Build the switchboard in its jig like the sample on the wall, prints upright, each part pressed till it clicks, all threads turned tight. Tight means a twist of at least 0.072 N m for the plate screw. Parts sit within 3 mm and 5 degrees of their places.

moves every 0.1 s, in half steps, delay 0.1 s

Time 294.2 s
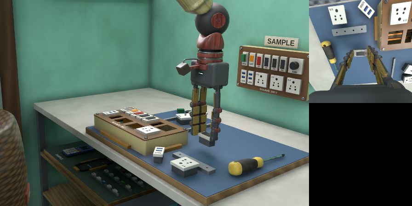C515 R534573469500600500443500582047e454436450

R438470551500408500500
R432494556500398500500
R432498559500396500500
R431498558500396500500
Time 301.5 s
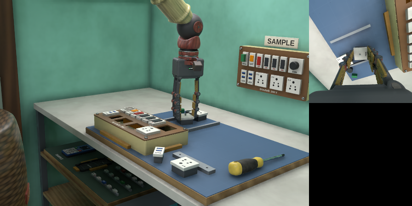C515 R527581533499600499405499470047e456452483

hold
hold
hold
hold
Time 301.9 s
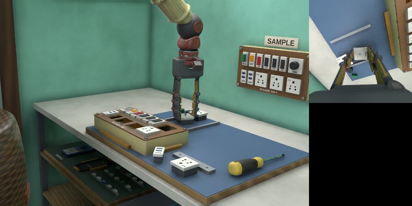C515 R527581533499600499405499470047e456452483

hold
R499474497
R498448496
R498418496
R494414491
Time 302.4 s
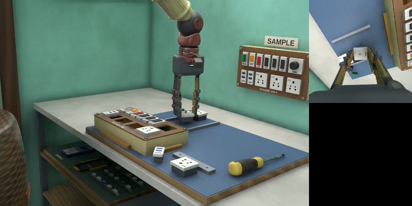C515 R528577533499600500405499470047e454450482

R490436475500496500500
R481470451500490500500
R471494415500482500500
R463496389500478500500
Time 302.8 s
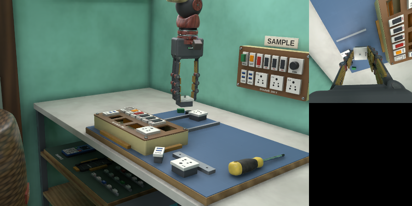C515 R526565528500600500406500467047e450441477

R453496371500476500500
R451496368500474500500
R453496376497474501500
R459498389497476501500
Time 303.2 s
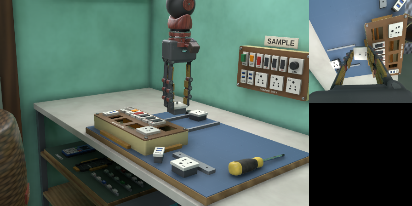C515 R516565501500600501413501450047e441429461

R469498417497484501500
R480498445497490501500
R492496476
R498498492500498500500
